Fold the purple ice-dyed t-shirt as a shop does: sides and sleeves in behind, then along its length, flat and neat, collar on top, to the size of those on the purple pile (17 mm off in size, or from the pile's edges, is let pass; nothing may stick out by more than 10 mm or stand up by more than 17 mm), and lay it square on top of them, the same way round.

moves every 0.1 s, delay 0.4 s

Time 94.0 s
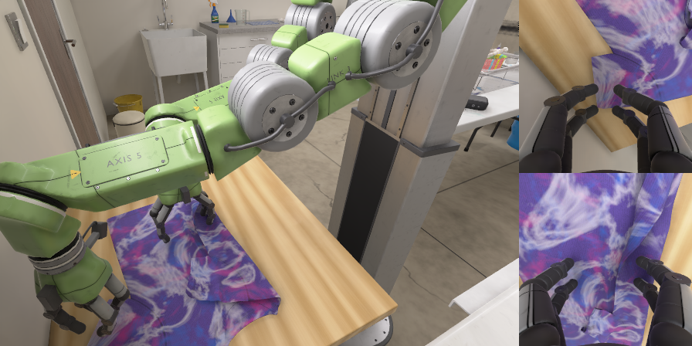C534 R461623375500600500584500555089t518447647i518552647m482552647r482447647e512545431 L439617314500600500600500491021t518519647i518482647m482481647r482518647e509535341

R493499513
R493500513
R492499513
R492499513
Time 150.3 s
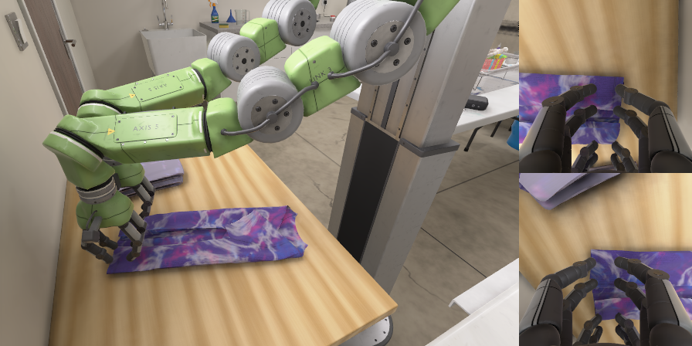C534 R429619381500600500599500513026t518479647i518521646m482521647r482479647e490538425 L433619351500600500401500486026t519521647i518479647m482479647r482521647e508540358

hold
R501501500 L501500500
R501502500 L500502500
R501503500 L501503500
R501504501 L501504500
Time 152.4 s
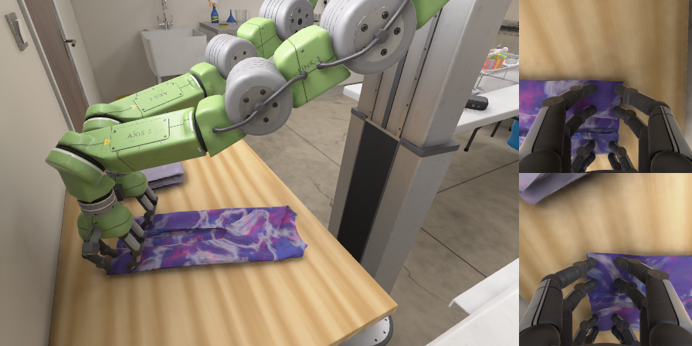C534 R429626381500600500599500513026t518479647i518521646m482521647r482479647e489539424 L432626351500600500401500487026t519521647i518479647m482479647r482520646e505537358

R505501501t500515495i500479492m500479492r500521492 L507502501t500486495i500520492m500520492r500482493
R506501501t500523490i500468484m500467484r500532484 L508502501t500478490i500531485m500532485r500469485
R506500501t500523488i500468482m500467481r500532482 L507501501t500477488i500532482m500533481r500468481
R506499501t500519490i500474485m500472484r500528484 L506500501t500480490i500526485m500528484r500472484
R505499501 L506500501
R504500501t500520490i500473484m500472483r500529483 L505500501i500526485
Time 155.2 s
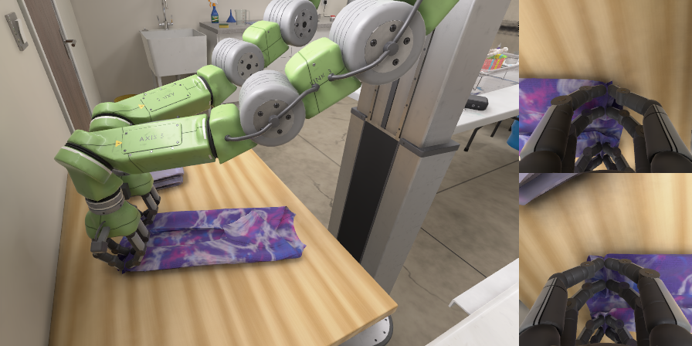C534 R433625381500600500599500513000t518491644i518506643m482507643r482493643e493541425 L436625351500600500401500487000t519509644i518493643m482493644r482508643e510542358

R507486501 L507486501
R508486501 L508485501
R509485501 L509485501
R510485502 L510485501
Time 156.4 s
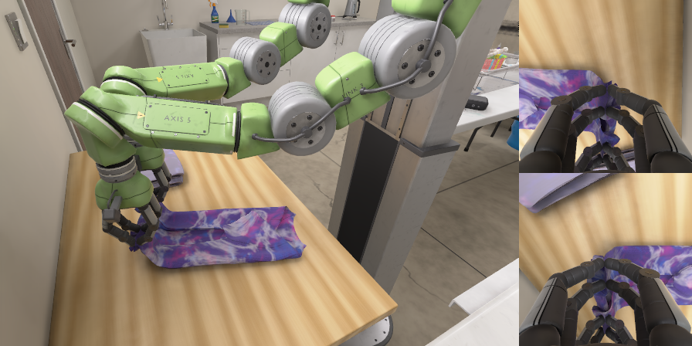C534 R442607382500600500599500513000t518491644i518506643m482507643r482493643e502541431 L445608352500600500401500487000t519509644i518493643m482493644r482508643e522547359

R517486502 L517486502
R518486502 L518486502
R519487502 L518487502
R519488503 L519488502
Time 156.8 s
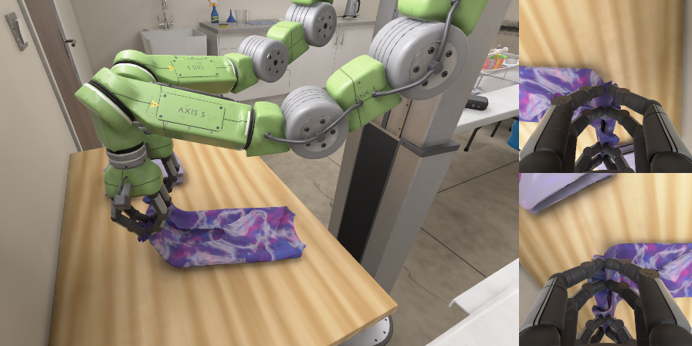C534 R448601383499600500599501513000t518491644i518506643m482507643r482493643e507541433 L451601353500600500401500487000t519509644i518493643m482493644r482508643e527549360

R520489503 L520488502
R521490502 L521489503
R521490502 L521491503
R521492503 L521492503
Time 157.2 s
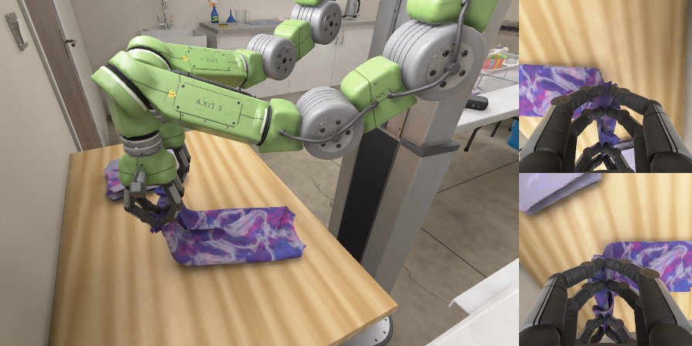C534 R455596384499600500599501513000t518491644i518506643m482507643r482493643e512540436 L458596354499600500401499487000t519509644i518493643m482493644r482508643e533549361

R522493503 L522494502
R522495502 L522495502
R522496502 L522496503
R522497503 L522497503
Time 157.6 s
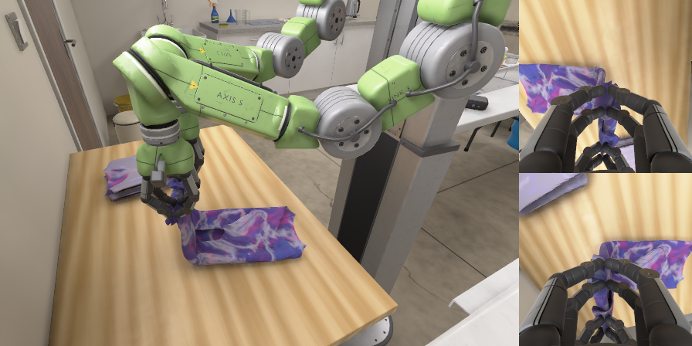C534 R463591385499600499599501513000t518491644i518506643m482507643r482493643e517540439 L467592355500600500401500487000t519509644i518493643m482493644r482508643e540549361

R523498503 L522499503
R518499502 L518499502
hold
R502500501
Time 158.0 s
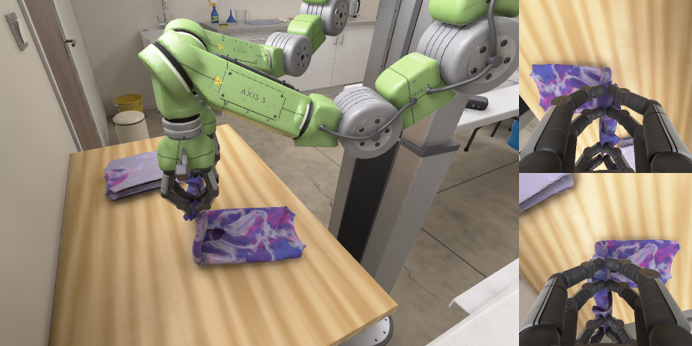C534 R472589386499600500599501513000t518491644i518506643m482507643r482493643e522540443 L475590356500600500401500487000t519509644i518493643m482493644r482508643e548549362

hold
hold
hold
hold
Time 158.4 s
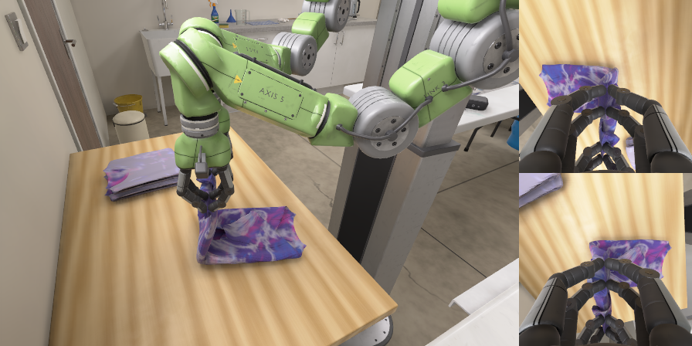C534 R478589387499600500599501513000t518491644i518506643m482507643r482493643e526540446 L481589357500600500401500487000t519509644i518493643m482493644r482508643e555549362

hold
hold
hold
R502500500 L502500501
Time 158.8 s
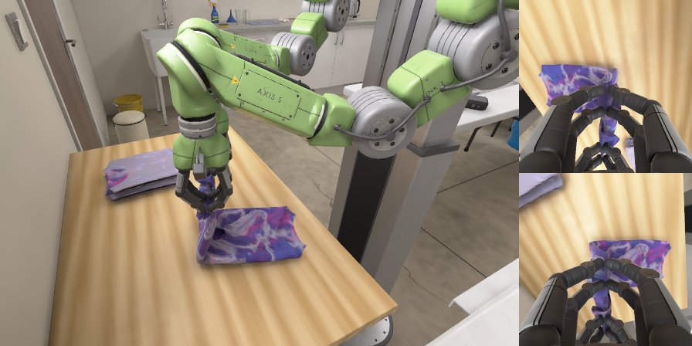C534 R478589387500600500599500513000t518491644i518506643m482507643r482493643e526540446 L481590356500600500401500487000t519509644i518493643m482493644r482508643e554549362

R509501501 L510501501
R518502502 L518502502
R522503503e511500511 L522503503
R523504503 L522504503
R521505503 L521506502
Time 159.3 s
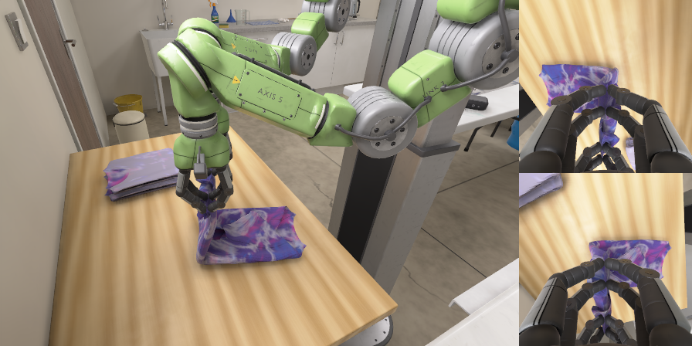C534 R478589387500600500599500513000t518491644i518506643m482507643r482493643e526540446 L481590357500600500401500487000t519509644i518493643m482493644r482508643e554549362

R520507502 L520507502
R519508502 L519508502
R519509502 L519509502
R518510502 L518510503
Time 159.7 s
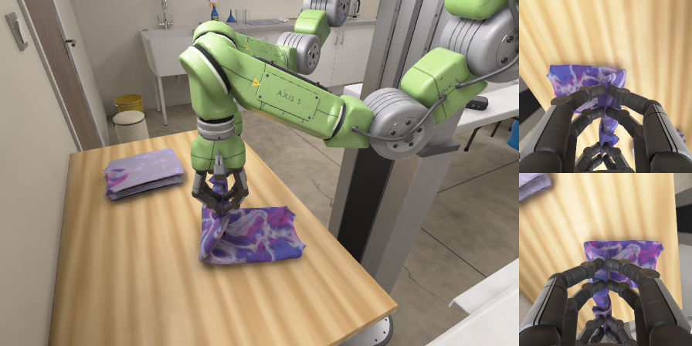C534 R486591387499600500599501513000t518491644i518506643m482507643r482493643e530541450 L489591358500600500401500487000t519509644i518493643m482493644r482508643e562550363

R518511502 L518511503
R517511502 L517512502
R516512502 L516512502
R515513502 L515513502
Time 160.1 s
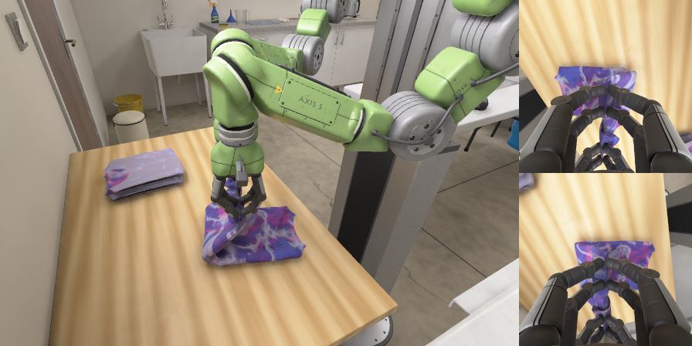C534 R493594388499600500599501513000t518491644i518506643m482507643r482493643e533543454 L497594358500600500401500487000t519509644i518493643m482493644r482508643e571552364

R514513502 L514513502
R513514502 L514513501
R513513502 L513513501
R512513501 L511513501
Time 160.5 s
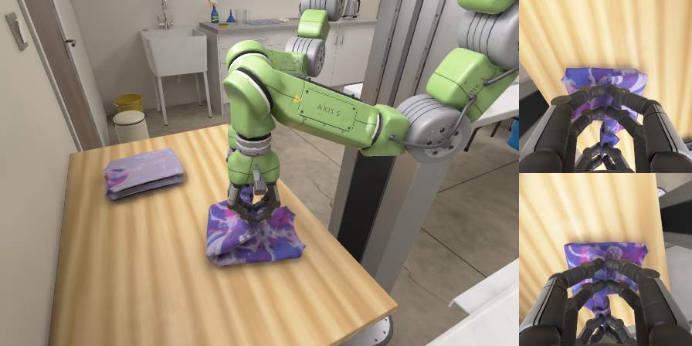C534 R500599389499600500599501513000t518491644i518506643m482507643r482493643e535545457 L503599359500600500401500487000t519509644i518493643m482493644r482508643e578553364

R511514501 L511514502
R509513501 L510514502
R509513501 L509513501
R508513501 L508513501
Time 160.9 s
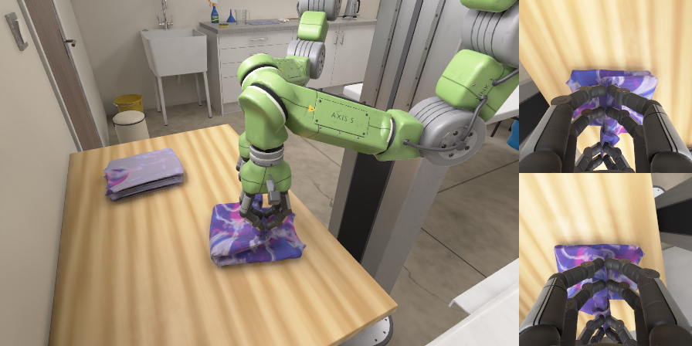C534 R506605390500600500599500513000t518491644i518506643m482507643r482493643e536547460 L509605360500600500401500487000t519509644i518493643m482493644r482508643e585554365

R508513501 L508513501
R507512502 L507512501
R506511501 L507511501
R505511501 L506511501
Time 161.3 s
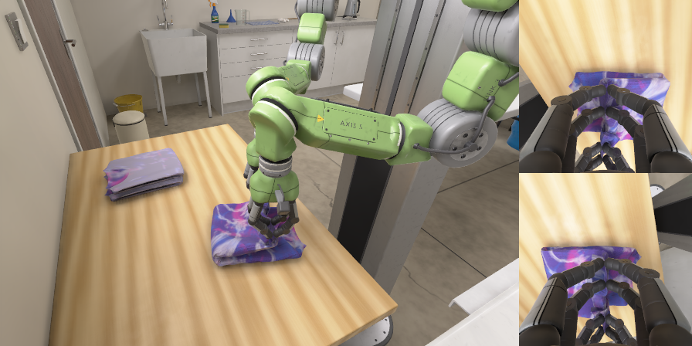C534 R510610390500600500599500513000t518491644i518506643m482507643r482493643e537549462 L513611360500600500401500487000t519509644i518493643m482493644r482508643e589555365

R505510501 L505510501
R504510501 L504509500
R504508500 L503509500
R502505500 L502506500
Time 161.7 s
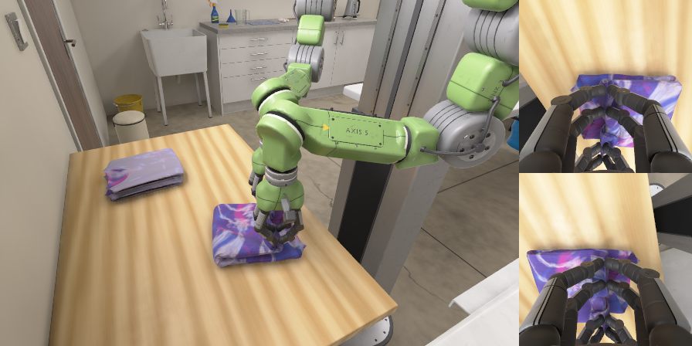C534 R513616391500600500599500513000t518491644i518506643m482507643r482493643e537551464 L516616361500600500401500487000t519509644i518493643m482493644r482508643e592555365

R501502500
hold
hold
hold
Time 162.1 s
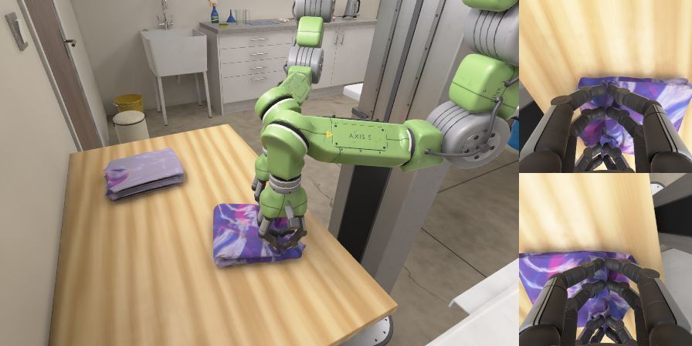C534 R514620391500600500599500513000t518491644i518506643m482507643r482493643e537552464 L518620361500600500401500487000t519509644i518493643m482493644r482508643e594556365

hold
hold
hold
hold
hold
hold
hold
hold
hold
hold
hold
hold
hold
hold
hold
hold
hold
hold
Ri500472482
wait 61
Rm500470481
Rt500516492i500478488m500477487r500523487 Lt500483492i500523488m500524487r500476487
Rt500504499i500494498m500493497r500507497 Lt500496498i500507498m500508497r500492497
Rt500495502i500508503m500506502r500494502 Lt500506501i500493503m500494502r500506502
Rt500493503i500510504m500509503r500491503 Lt500507502i500490504m500491503r500508503
Rt500492502i500512504m500510503r500490503 Lt500507502i500488504m500490503r500510503
Rt500495501i500507502m500507502 Li500492502r500507502
R501499501t500496500i500505500m500505501r500495501 L501500501t500504500i500495500m500495500r500505501
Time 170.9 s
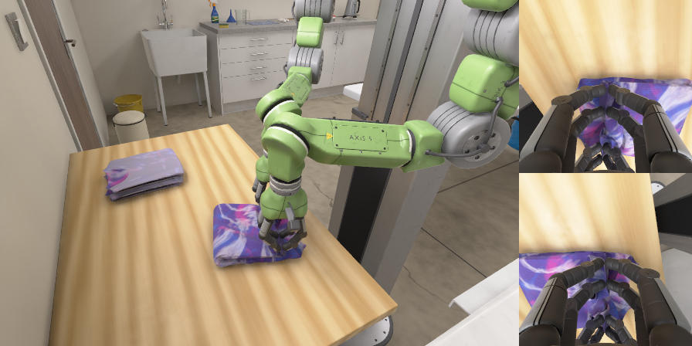C534 R515620391500600500599500513000t518490644i518507643m482508644r482492644e537552464 L518621361500600500401500487000t519510645i518494643m482492644r482508644e594556365

R502500501t500498500i500502500m500502500 L502500501t500502500i500499500m500498500
R504500501t500496500i500505500m500505500r500495500 L504500501t500505500i500496500m500496500r500507500
R505500501t500498500i500502500m500502500r500498500 L505499501t500502500i500498500m500498500r500505500
R507500501t500494500i500506500m500506500r500494500 L506499501t500506500i500494500m500494500r500510500
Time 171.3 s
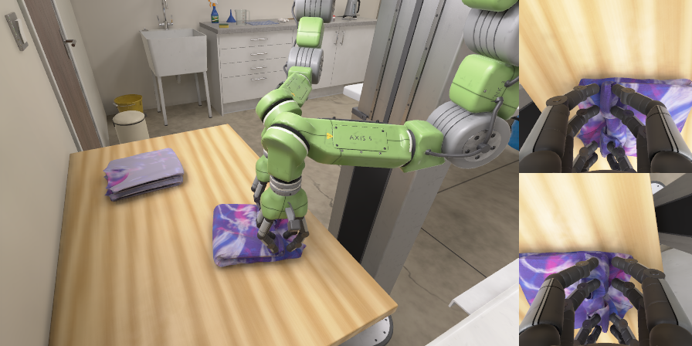C534 R515620391500600500599500513018t518483647i518517647m482517647r482483646e537552464 L518621361500600500401500487018t519517647i518483647m482483647r482517646e594556365

R507500501t500498500i500502500m500502500r500498500 L507500501t500501500i500498500m500498500r500505500
R507500501t500493500i500507500m500507500r500493500 L507500501t500506500i500493500m500493500r500507500
R506500501t500498500i500502500m500502500r500498500 L507500501t500502500i500498500m500498500r500502500
R506500501t500493500i500507500m500507500r500493500 L505500501t500507500i500493500m500493500r500505500
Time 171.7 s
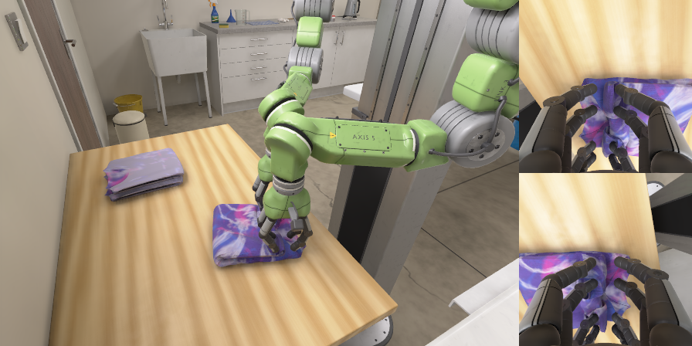C534 R516620391500600500599500513025t518479647i518521647m482521647r482480647e537552465 L519620361500600500401500487025t519521647i518480647m482480647r482522646e596555365

R505500501 L505500501r500503500
R504500501r500495500 Lm500495500
L502500501
hold
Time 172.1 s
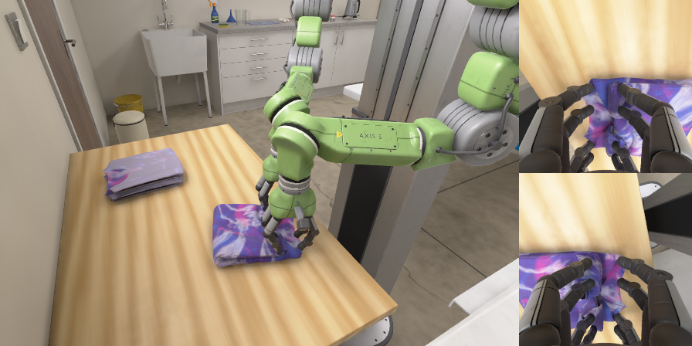C534 R519620391499600500599501513036t518474647i518526647m482526647r482475647e537552466 L522621361500600500401500487035t519526647i518475647m482475647r482528646e599554365

hold
hold
hold
R499500500
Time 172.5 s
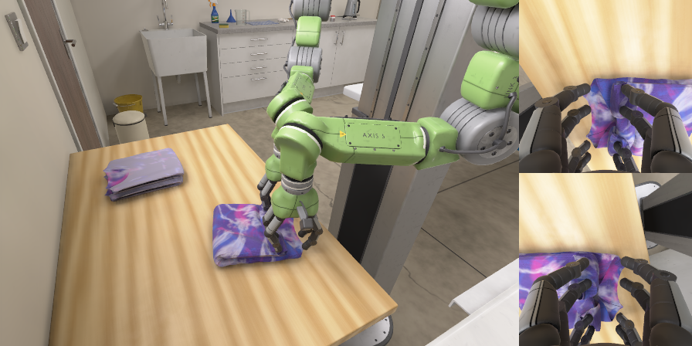C534 R520620392500600500599500513045t518469647i518530647m482530647r482470647e537552467 L523621362500600500401500487044t519530647i518470647m482470647r482530647e600554365

L499500500
hold
R500500500
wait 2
R502500500 L502501500
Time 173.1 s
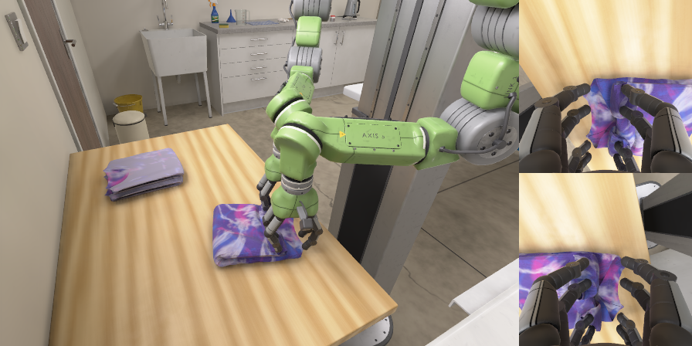C534 R520620391500600500599500513045t518469647i518530647m482530647r482470647e537552466 L523621362500600500401500487044t519530647i518470647m482469647r482530647e600554365

R503501500 L504501501
R505502501 L505501501
R506501501 L506501501
R508500501 L508501501
R508500501 L509500501
R508500502 L509500501
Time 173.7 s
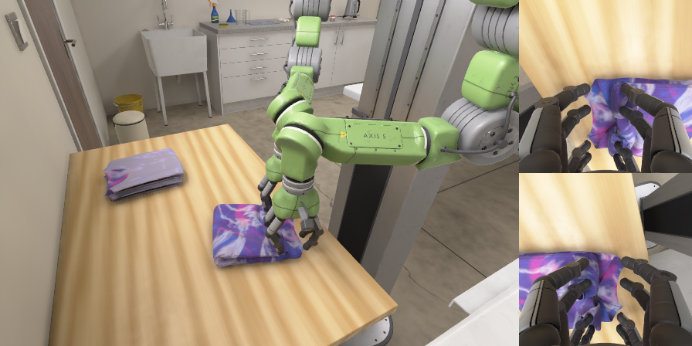C534 R521621391500600500599500513045t518469647i518530647m482530647r482470647e537552467 L524621362500600500401500487044t519530647i518470647m482469647r482530647e600553365

R508500502 L508500501
R508500501 L507500501
R506500501 L506500501
R504500501
